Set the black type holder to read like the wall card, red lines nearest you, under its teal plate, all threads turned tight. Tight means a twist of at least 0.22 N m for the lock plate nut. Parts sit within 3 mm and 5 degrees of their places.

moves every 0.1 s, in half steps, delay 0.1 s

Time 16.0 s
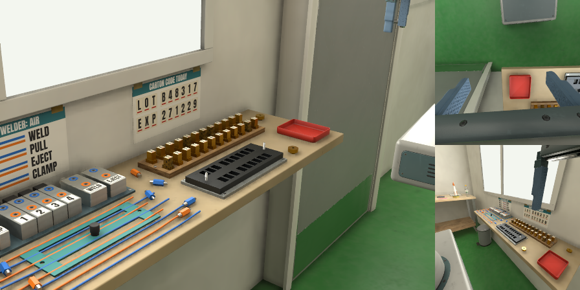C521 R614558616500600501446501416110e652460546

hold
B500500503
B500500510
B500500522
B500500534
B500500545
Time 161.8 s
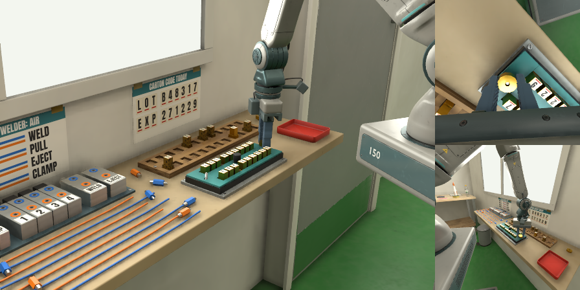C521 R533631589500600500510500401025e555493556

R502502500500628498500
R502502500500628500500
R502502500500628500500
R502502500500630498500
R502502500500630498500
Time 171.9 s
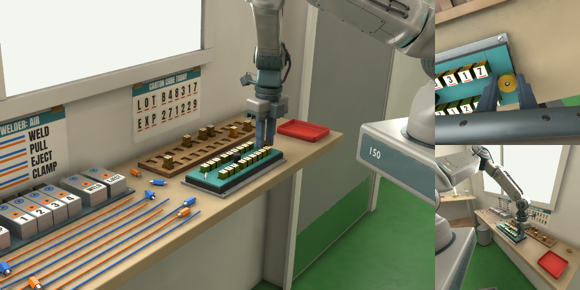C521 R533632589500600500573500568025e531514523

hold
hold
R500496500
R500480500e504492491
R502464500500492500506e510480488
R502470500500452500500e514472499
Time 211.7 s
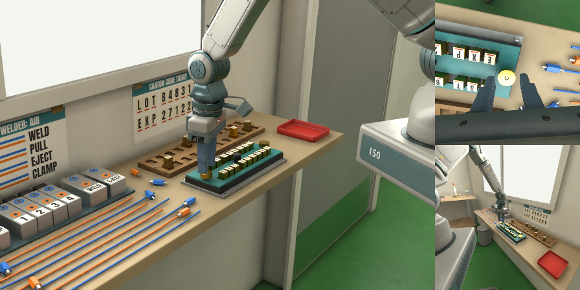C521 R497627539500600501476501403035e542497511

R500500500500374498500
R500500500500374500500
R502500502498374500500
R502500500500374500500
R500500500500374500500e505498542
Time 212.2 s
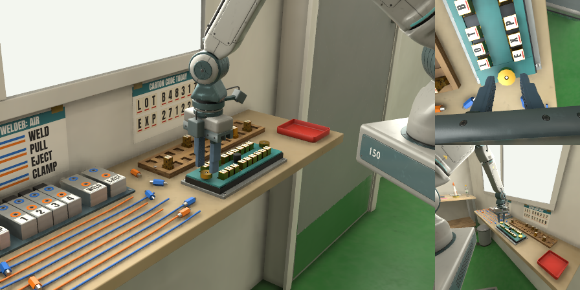C521 R497627539500600500577500436035e544494524

R500500500500374500500
R500500500500374498500
R500500500500374498500
R500500500500374500500
R500500500498374500500
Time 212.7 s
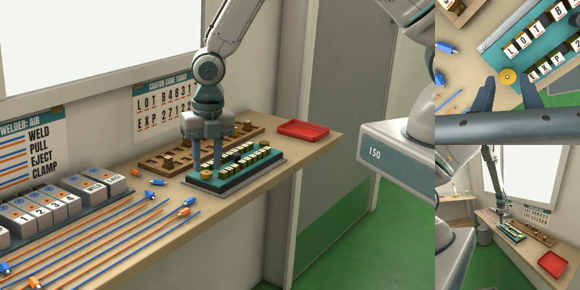C521 R497627539500600501591500542035e546494535

R500500500498382500500
R500500500500424500500
R502500500500470500500
hold
hold
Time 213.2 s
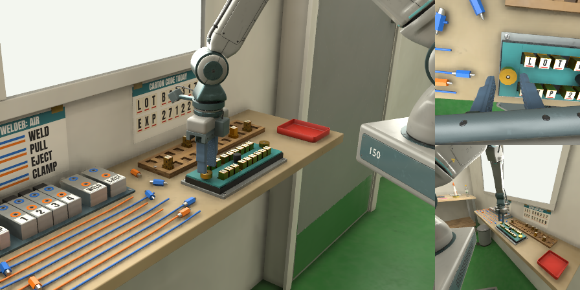C521 R497627539500600500544500590035e547495545

R498518500500500500500
R498532500
R500530500
R500514500500502500465
R502504500
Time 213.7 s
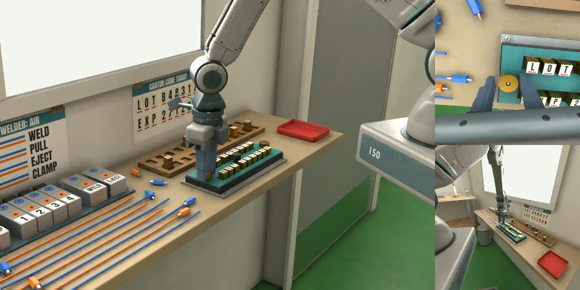C521 R497632539500600500544500590035e545498545

R500502500500500500500
hold
R500502498500508500500
R500502498500548500500e494496473
R500502498500592500500
R500502500500616500500
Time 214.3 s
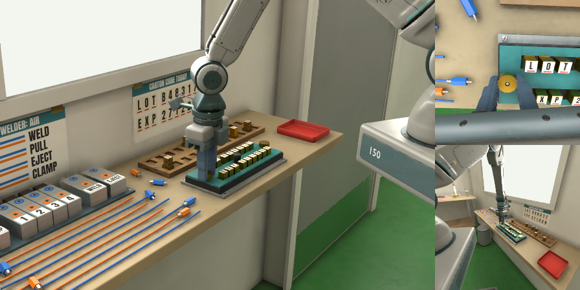C521 R497632539500600500555500583025e544498543

R500502500500622500500
R500502500500624500500
R500502500502624500500
R500502500502624500500
R500502500502624500500
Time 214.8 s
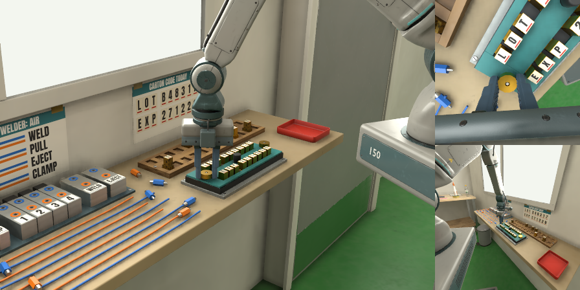C521 R497632539500600500600500494025e542497532

R500502500502624500500e491504445
R500502500502624500500
R502502500502624500500
R502502500500622500500
R502502500500622500500
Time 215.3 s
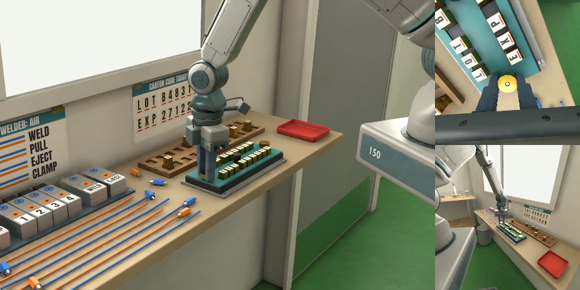C521 R497632539500600500542500409025e540498520

R502502498500624500500e493516444
R502502498502624500500
R502502498502622500500
R502502498500622500500
R502500498500624500500
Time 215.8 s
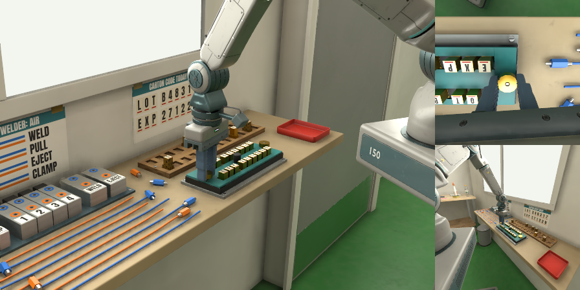C521 R497632539500600500440500420025e539502507

R500500498500624500500
R500500498500622500500
R500500498500622500500
R500500498500622500500
R500500498500622500500e496532452
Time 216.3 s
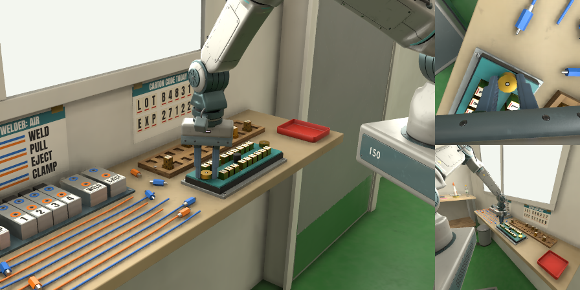C521 R497632539500600500401500515025e538507496

R500500498500622500500
R498500498500622500500
R498500498500622500500
R498500498500622500500
R498500498500618500500e499532467
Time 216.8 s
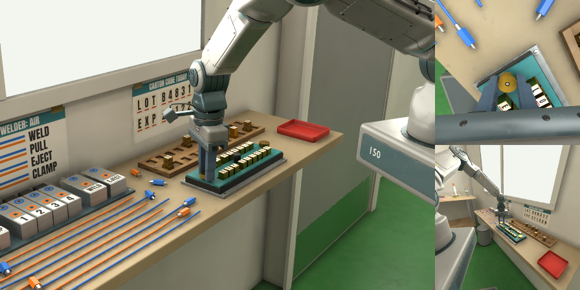C521 R497632539500600500467500594025e537514486

R498500498500596500500
R498500498500570500500
R498500498500538500500
R498500498500516500500
hold
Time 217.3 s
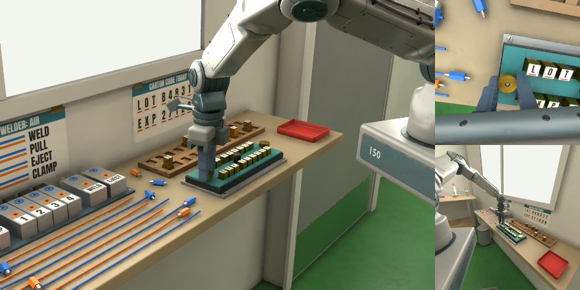C521 R497632539500600500538500593025e537519481

hold
R498500498500514500500
R498500498500524500500
hold
R498500498498510500500
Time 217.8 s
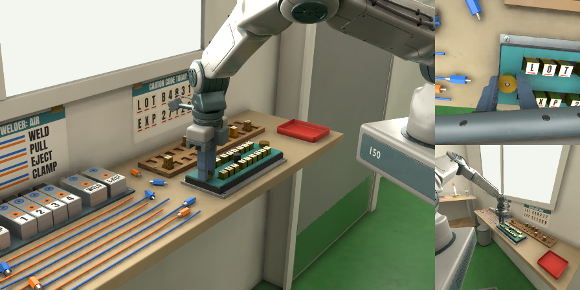C521 R497632539500600501545499589025e537520480

hold
hold
R498500498500502502510
R498500498500502502504
R500496500
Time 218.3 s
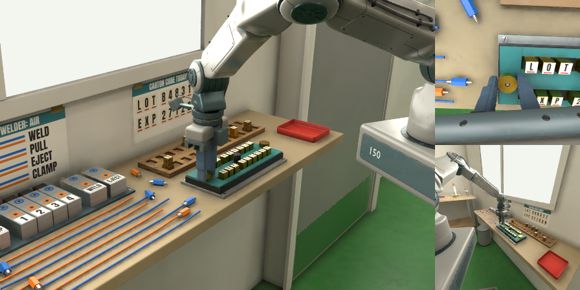C521 R497632539500600500548500588035e537520480

R502472500
R502442500500500500521
R502418500
R500408500500500500523e531452492
R500410500e531456492
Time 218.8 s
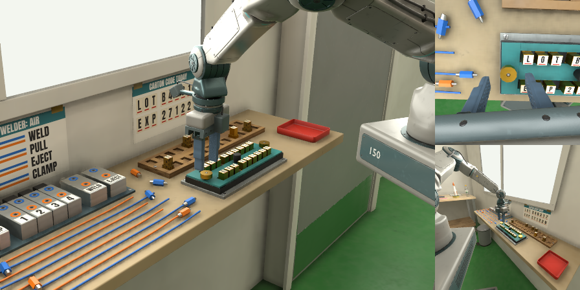C521 R497622539499600501549500587050e540513479

R500416500500500498510e529460494
R500434500e524468497
R500454500e516480499
R500478500
hold
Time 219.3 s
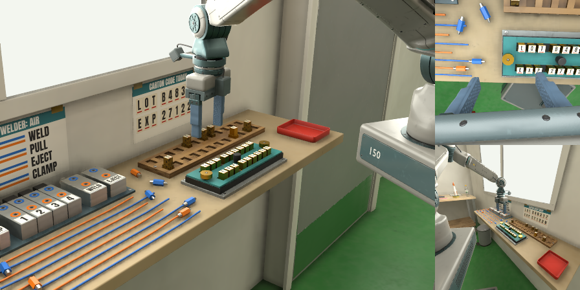C521 R497603539500600500549500587080e547504478

hold
hold
hold
hold
hold
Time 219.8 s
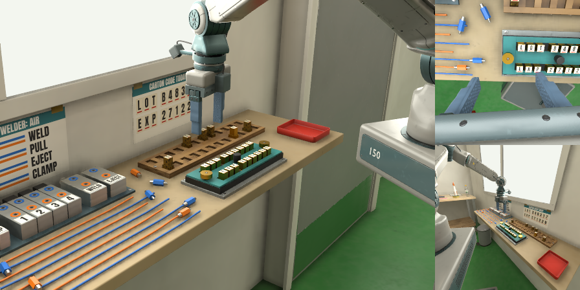C521 R497602539500600500548500587080e548504478

hold
hold
hold
hold
hold
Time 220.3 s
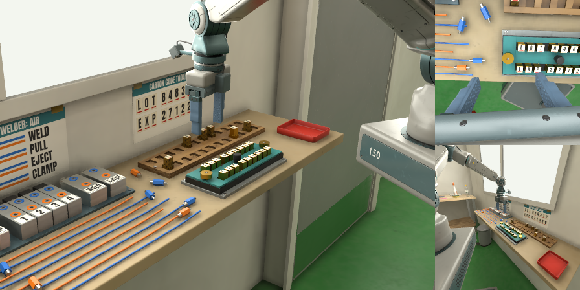C521 R497602539500600500548500587080e548504478

done
